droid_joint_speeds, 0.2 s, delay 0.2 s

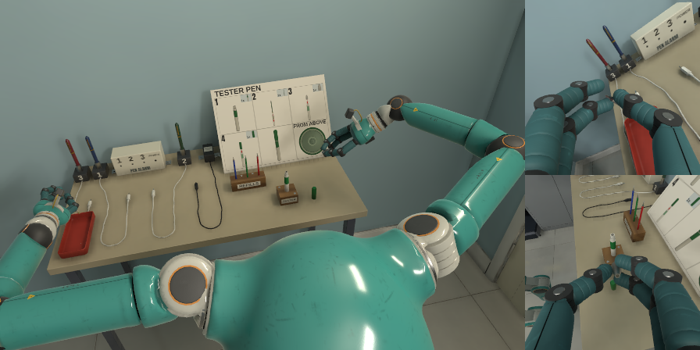R joints 100 89 -68 98 -35 56 -152, 546 -185 187, 14 80 -58, 99 -17 0, 1, tips 0 -8 146, 12 11 148, -12 8 146. L joints 154 128 -145 95 -147 -2 -70, 572 610 151, 97 4 -25, -12 -80 -59, 4, tips 0 9 145, 12 -17 147, -12 -6 145. Torso joints 389. Base. Camera -361 136 863, 78 -10 -62, -17 -98 -6

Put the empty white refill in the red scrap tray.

[-0.03, 0.00, -0.01, 0.01, 0.00, -0.02, -0.02, 1.00, 0.000, 0.000, 0.000, 0.000, 0.000, 0.000, 0.000, 0.000, 0.000, -0.68, -0.12, 0.27, 0.05, 0.16, -0.28, -0.06, 1.00, 0.000, 0.000, 0.000, 0.000, 0.000, 0.000, 0.000, 0.000, 0.000, 0.008, 0.000, 0.000, 0.00]
